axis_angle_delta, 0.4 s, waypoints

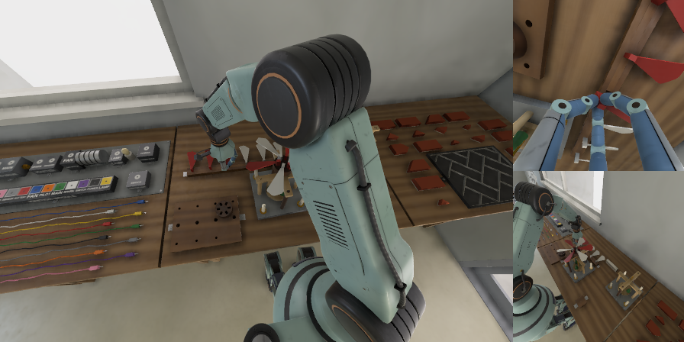R 440 266 76, 1 0 -100, 99 -14 1, 4, tips 0 -9 146, 11 5 146, -9 4 146. Base. Camera 42 200 671, 50 -7 -86, -15 -99 0

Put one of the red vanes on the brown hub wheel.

position: -5.9 1.0 1.6; rotation: -0.06 0.00 -1.00 30.1; gripper: 0.0; thumb: 0.0 0.4 -0.2; index: -1.0 -0.3 -0.5; middle: 1.1 -0.3 -0.6
